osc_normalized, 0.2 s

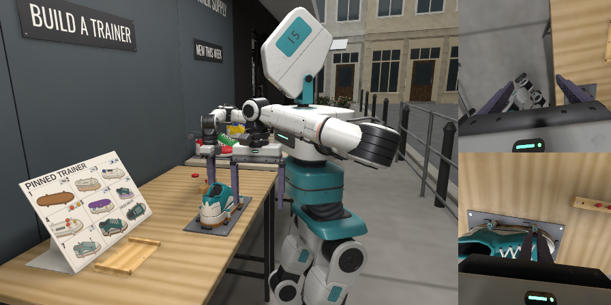R 404 -168 108, 0 0 -100, -49 -87 0, 11. L 338 299 192, 0 1 -100, 87 -49 -1, 115. Base. Camera 569 1075 526, -19 -96 -23, -98 20 -3

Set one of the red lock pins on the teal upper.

[-0.002, 0.001, -0.045, 0.000, 0.000, 0.000, 1.00, 0.000, 0.000, 0.000, 0.000, 0.000, 0.000, -0.79, 0.000, 0.000, 0.000]
